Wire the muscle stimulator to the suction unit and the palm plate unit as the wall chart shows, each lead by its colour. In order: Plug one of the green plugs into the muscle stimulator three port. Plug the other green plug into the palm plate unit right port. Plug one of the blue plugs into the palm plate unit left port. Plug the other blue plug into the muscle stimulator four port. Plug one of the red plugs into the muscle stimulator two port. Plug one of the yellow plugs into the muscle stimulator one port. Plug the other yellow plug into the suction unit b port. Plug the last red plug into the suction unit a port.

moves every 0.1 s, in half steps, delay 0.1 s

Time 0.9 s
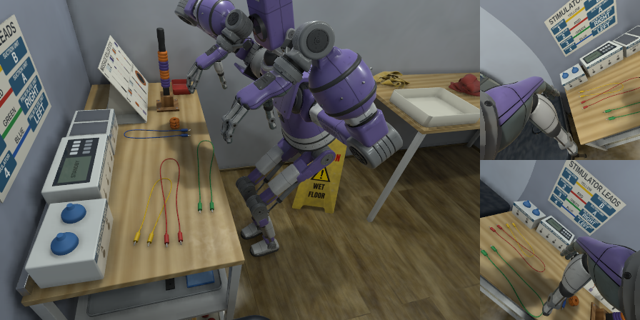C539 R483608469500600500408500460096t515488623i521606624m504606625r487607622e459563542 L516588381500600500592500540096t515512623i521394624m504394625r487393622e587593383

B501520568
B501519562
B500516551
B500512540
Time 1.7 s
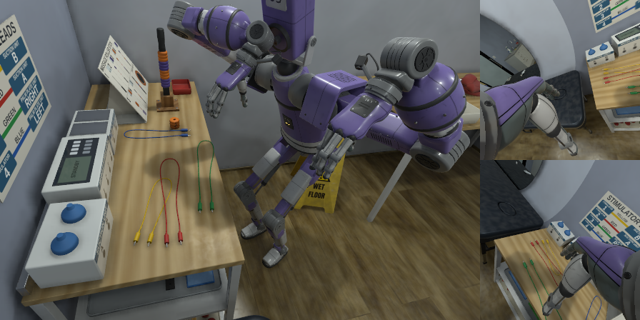C539 R501608439500600500422500438096t515488623i521606624m504606625r487607622e459563499 L556588363500600500578500562096t515512623i521394624m504394625r487393622e627593383

hold
hold
hold
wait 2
Ri499500500m500491500r500498500
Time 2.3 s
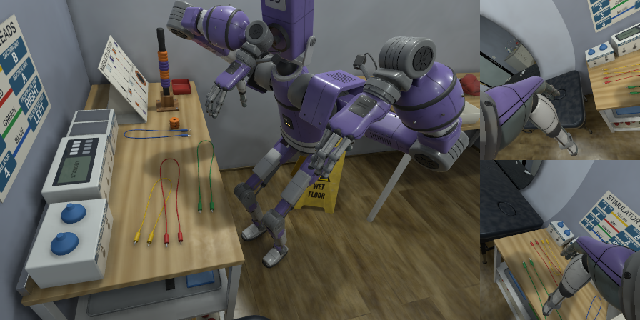C539 R500608439500600500421500438096t515488623i521606624m504606625r487607622e459563499 L555588363500600500578500562096t515512623i521394624m504394625r487393622e627593383

Ri497500500m500470494r500475500
Ri495500500m501448474r501445484
Ri495500500m502451454r502442458
Rm502472458r502464447
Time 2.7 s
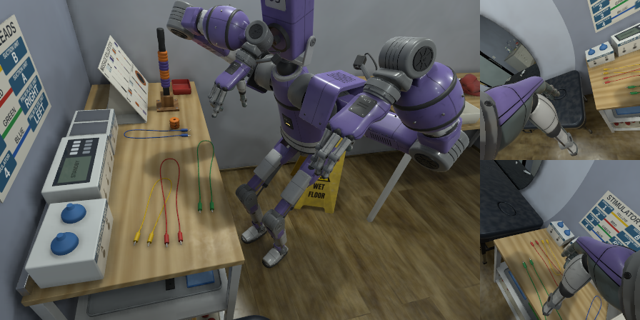C539 R500608439500600500421500438080t515488623i517605624m505561608r488562613e459563499 L555588363500600500578500562096t515512623i521394624m504394625r487393622e627593383

Rr501490466
Rr501499486
Rr501500495
hold
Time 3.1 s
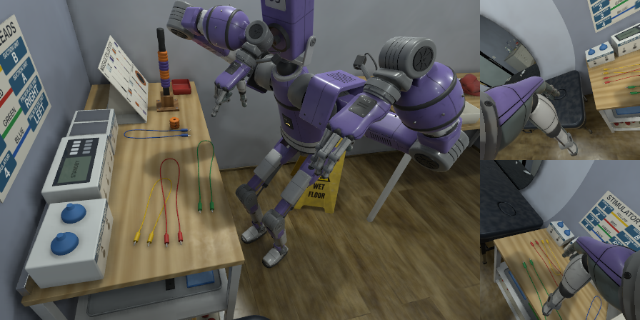C539 R500608439500600500421500438072t515488623i515605624m506544575r490540568e459563499 L555588363500600500578500562096t515512623i521394624m504394625r487393622e627593383

Rr500500499
R499506497498502499500t500505502i500490502
R497518492496504498500t500510501i500484500
R490542483493510497500t500511501i500484496
